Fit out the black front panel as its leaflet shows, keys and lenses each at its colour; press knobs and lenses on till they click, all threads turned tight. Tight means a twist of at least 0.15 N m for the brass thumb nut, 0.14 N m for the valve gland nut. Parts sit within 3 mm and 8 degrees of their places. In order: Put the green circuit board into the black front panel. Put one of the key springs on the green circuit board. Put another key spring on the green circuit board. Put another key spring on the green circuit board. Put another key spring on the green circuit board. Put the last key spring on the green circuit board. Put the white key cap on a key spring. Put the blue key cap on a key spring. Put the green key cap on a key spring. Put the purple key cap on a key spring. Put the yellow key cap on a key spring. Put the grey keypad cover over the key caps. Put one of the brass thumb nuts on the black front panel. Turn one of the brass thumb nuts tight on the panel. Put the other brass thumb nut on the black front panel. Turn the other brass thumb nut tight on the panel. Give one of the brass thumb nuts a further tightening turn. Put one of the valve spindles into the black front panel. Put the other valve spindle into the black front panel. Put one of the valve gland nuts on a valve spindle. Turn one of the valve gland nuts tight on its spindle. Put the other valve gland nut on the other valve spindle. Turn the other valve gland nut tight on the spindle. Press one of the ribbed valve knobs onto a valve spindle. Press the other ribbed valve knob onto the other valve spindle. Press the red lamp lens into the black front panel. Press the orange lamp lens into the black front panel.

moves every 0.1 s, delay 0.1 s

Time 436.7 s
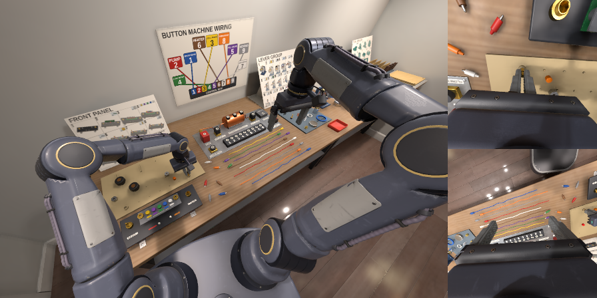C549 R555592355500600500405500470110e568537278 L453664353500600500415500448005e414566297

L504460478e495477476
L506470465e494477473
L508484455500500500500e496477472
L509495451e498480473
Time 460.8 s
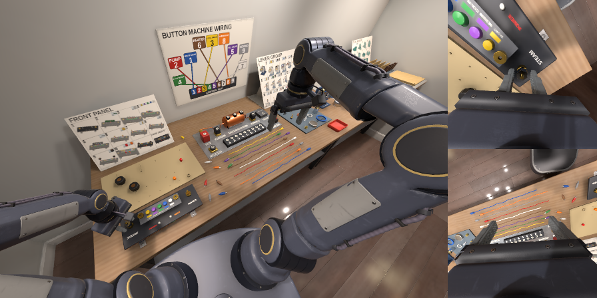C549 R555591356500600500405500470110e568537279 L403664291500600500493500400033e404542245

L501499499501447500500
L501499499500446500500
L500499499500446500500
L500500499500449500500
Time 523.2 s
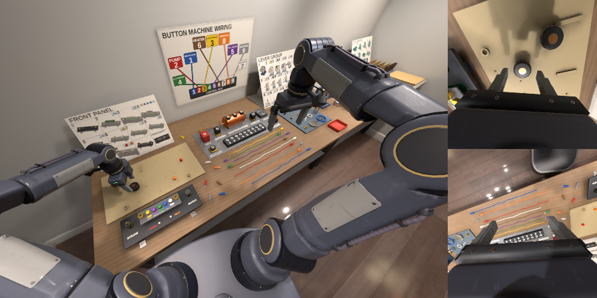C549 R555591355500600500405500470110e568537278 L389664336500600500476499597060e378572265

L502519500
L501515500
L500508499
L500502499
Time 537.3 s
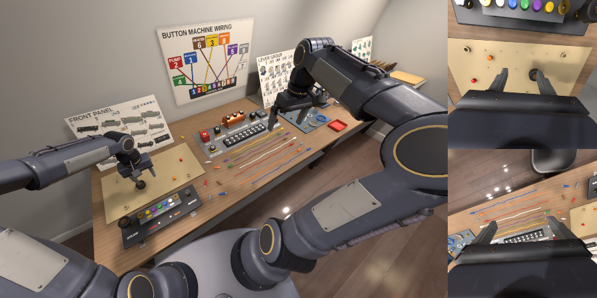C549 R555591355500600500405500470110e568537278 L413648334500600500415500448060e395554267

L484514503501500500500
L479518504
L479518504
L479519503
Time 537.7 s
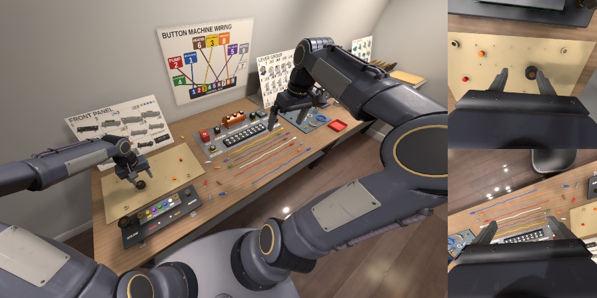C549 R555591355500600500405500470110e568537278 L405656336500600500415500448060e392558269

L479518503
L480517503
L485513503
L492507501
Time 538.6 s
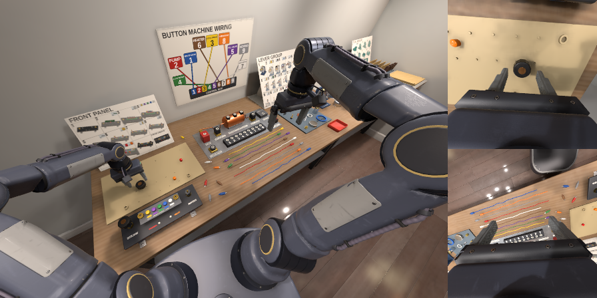C549 R555591355500600500405500470110e568537278 L397664338500600501415500448060e388564272

L501519500
L501515499500500500500
L500509499
hold
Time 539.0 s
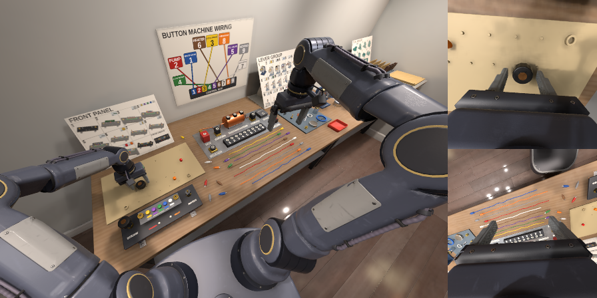C549 R555591355500600500405500470110e568537278 L397671338500600500415500448060e387567275

hold
L501499499500500500460
L501499499500500500460
L500499499500500500460
hold
L500499499500500500460
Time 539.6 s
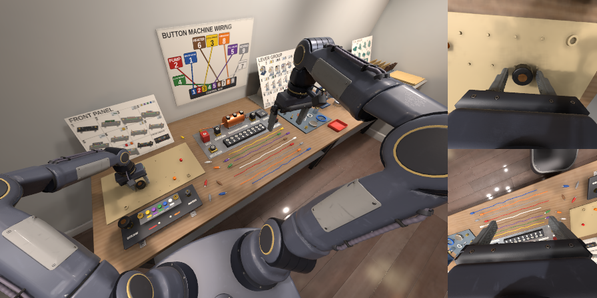C549 R555591355500600500405500470110e568537278 L397672338500600500415500448044e387567275

L500499499500500500460
L500499499500500500490
L500499499500500500490
L501499499500500500490
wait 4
L500485500e499496494
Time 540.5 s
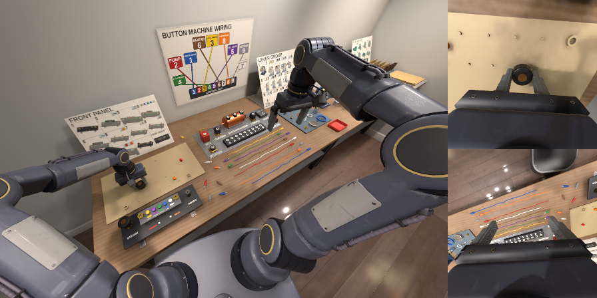C549 R555591355500600500405500470110e568537278 L397671338500600500415500448041e387567275

L501469499
L506457497
L515454496
L529463493
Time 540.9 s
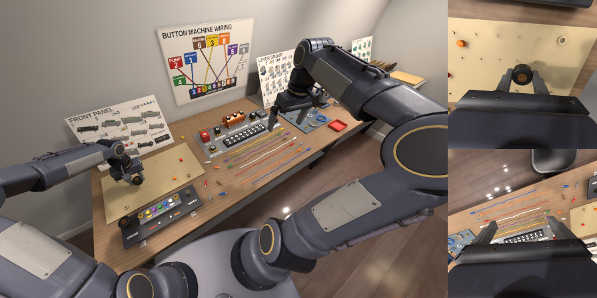C549 R555592355500600500405500470110e568537278 L400655337500600500415500448041e391560269

L542475490
L550487489
L552495488e512492503
L553499488e512495506
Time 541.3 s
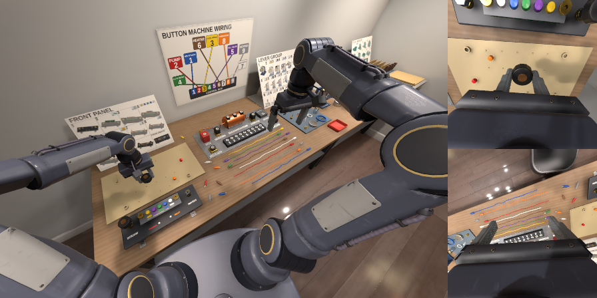C549 R555592355500600500405500470110e568537278 L420649333500600500415500448041e397553267

L553499488e514495509
L553499488e515495511
L553500487e517496513
L553501488e518498516
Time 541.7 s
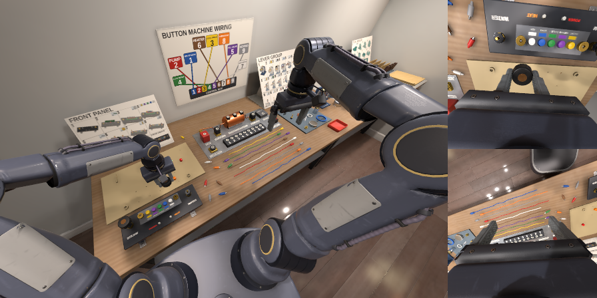C549 R555591355500600500405500470110e568537278 L443649328500600500415500448041e404551272

L549503489e518500518
L534510492e513503517
L517516495e507506515
L506512497
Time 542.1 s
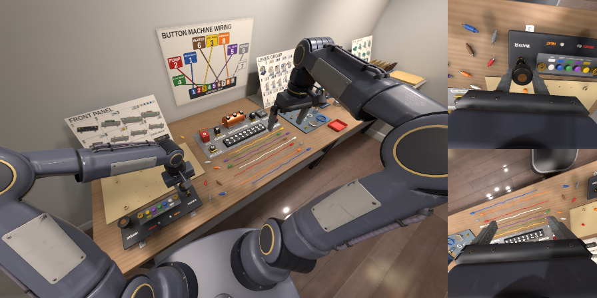C549 R555591356500600500405500470110e568537278 L458653325500600500415500448041e410552279

L501504499
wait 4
L499499499
hold
L499500499
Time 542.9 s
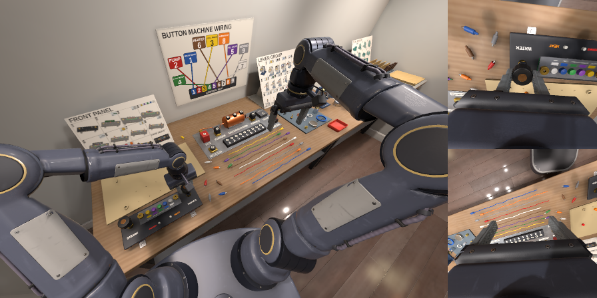C549 R555591355500600500405500470110e568537278 L458654325500600500415500448041e410552280

hold
hold
L500501499
L500503499501499500500
L500505499
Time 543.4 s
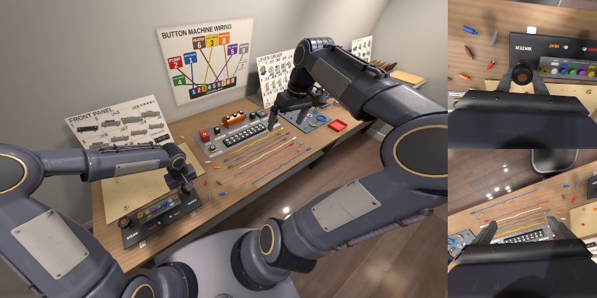C549 R555591355500600500405500470110e568537278 L458655325500600500415500447041e410553280

L500506499
L500504499
hold
hold
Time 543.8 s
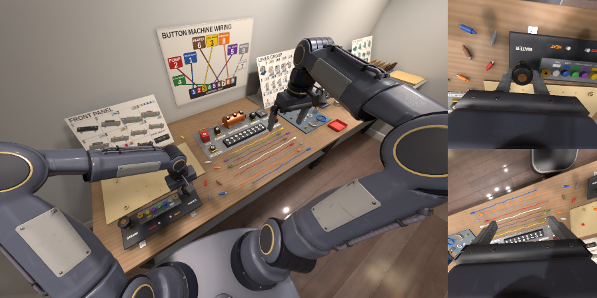C549 R555591355500600500405500470110e568537278 L458657325500600501415500447041e410553281

L500504499
L500509499
L500511499
L499513499
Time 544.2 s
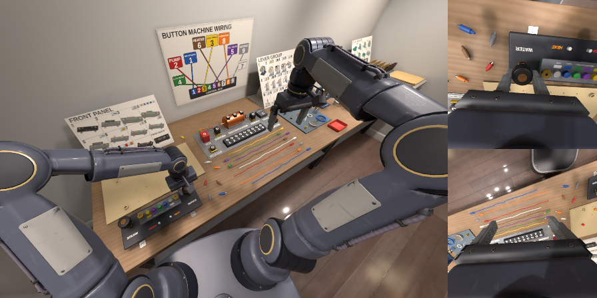C549 R555591356500600500405500470110e568537279 L458658325500600501415500447041e411554283

L499513499
hold
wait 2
L499508499
L499504499
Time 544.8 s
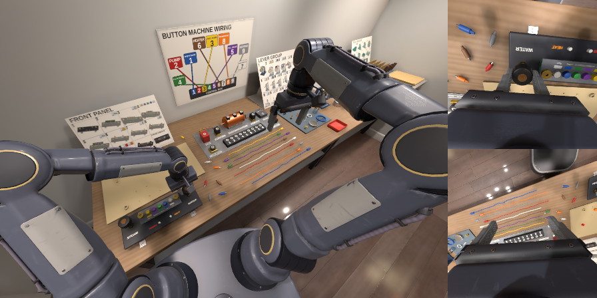C549 R555592356500600500405500470110e568537279 L458658325500600501415500447041e411554283

L499500499
L499496499
hold
L500496499
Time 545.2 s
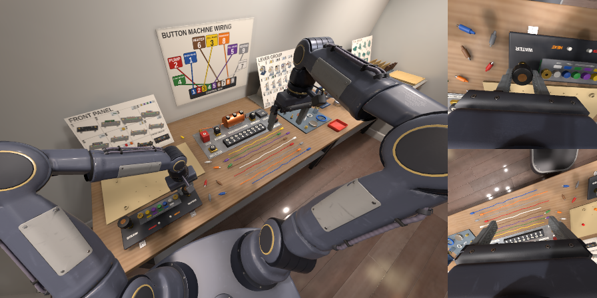C549 R555591356500600500405500470110e568537278 L458658325500600500415500447041e411553282

hold
hold
L500496499500500500511
hold
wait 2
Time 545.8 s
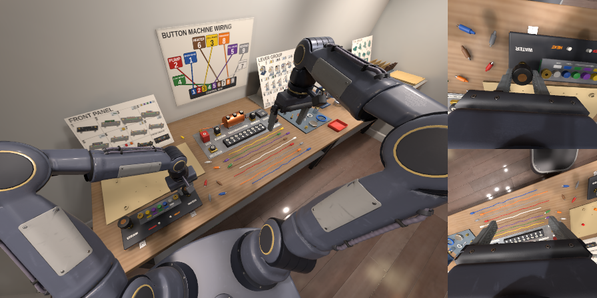C549 R555591355500600500405500470110e568537278 L458658325500600500415500447046e411553282

hold
hold
hold
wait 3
L499486499
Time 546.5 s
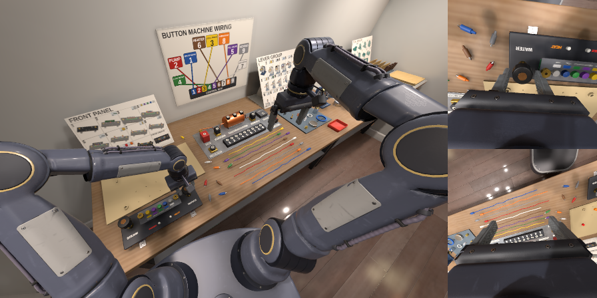C549 R555591355500600500405500470110e568537278 L458657325500600500415500447052e411553281

L498473503500501500479
L493473518
L487481534e495509509
L482491544e495516519
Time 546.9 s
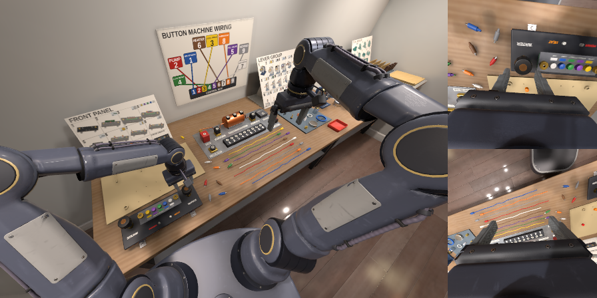C549 R555591356500600500405500470110e568537279 L456648330500600500415500448040e409553280

L481497548e497520524
L481499549
L481500549
L481500549
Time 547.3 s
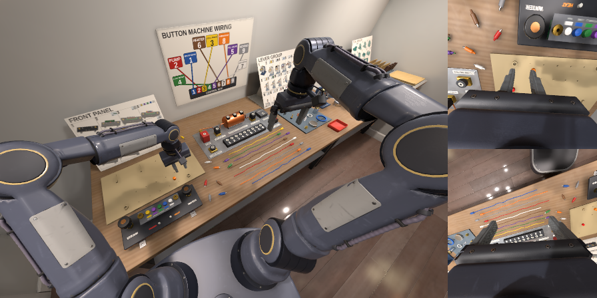C549 R555591355500600500405500470110e568537278 L448646351500600500415500448031e409562290

L482501548
L482508545
L484518539e508533527
L489529528e505532523
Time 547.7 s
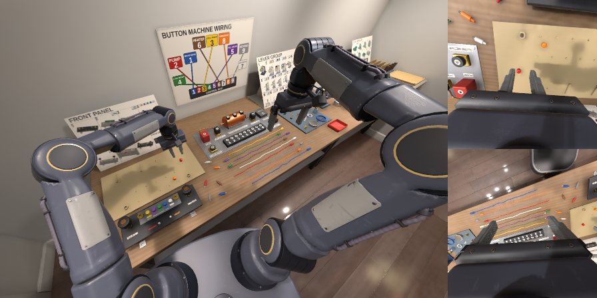C549 R555591355500600500405500470110e568537278 L440649372500600499415500448031e413574302

L494535516e503527517
L497534507
L499526502
L500515499
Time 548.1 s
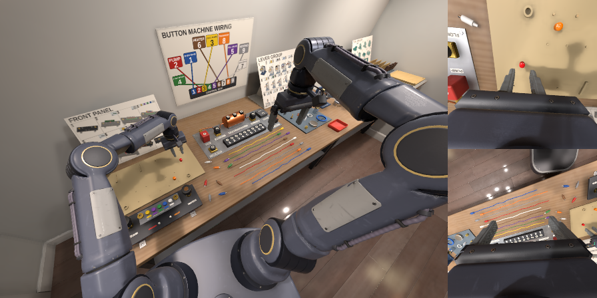C549 R555591355500600500405500470110e568537278 L438663379500600500415500448031e414583307

hold
hold
hold
hold
L500508499
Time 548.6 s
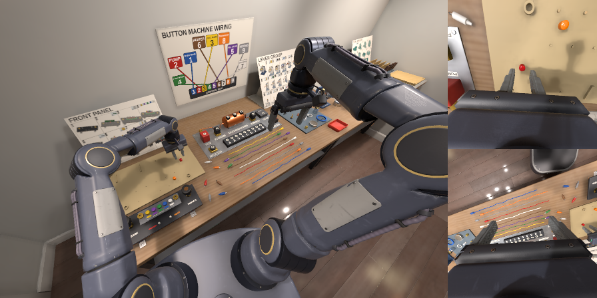C549 R555591355500600500405500470110e568537278 L438665379500600500415500448031e414583307

L500516499
L500519499
L500515499
L499509499
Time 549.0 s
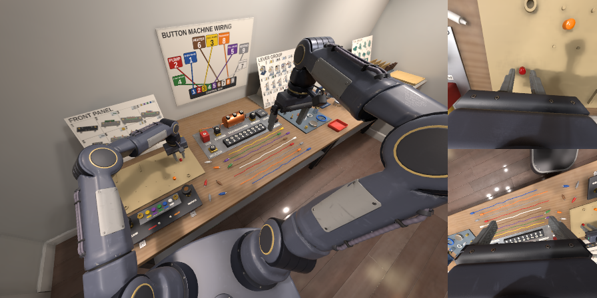C549 R555591355500600500405500470110e568537278 L438672379500600500415500448031e414586309

hold
L500500499
L500499499500500500469
hold
hold
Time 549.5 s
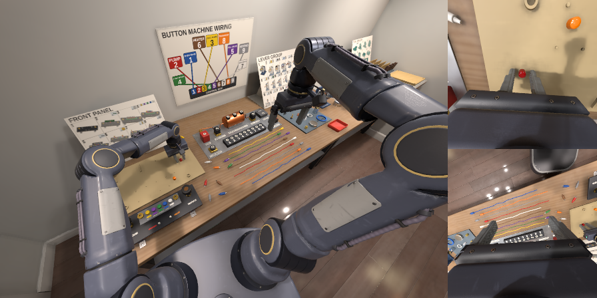C549 R555591355500600500405500470110e568537278 L438673379500600500415500448031e414587309

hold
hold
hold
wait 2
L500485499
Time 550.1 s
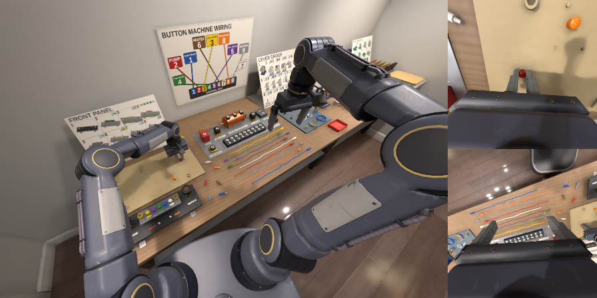C549 R555591355500600500405500470110e568537278 L438673379500600500415500448015e414587309

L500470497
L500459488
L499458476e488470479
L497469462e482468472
